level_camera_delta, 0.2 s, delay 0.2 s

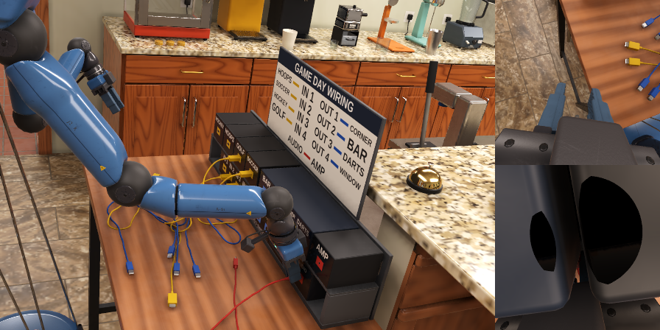R 222 800 1052, 34 93 13, 36 0 -93, 11. L -350 705 1732, 59 80 -8, -10 -2 -99, 34. Base. Camera 1662, 6 44 89, 99 -14 0

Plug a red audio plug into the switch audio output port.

R505504501500500501489 L505501501500500501500 B500500501
